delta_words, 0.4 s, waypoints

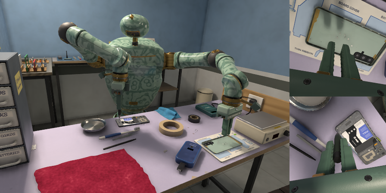R -98 314 727, -1 100 -1, 7 1 100, 11. L 355 366 629, 2 100 -7, -80 -2 -59, 12. Base. Camera 419, 2 34 94, 100 -5 0

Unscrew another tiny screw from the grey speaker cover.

R up 1 cw 54 tipright 1 close 11 L right 0 B500500500
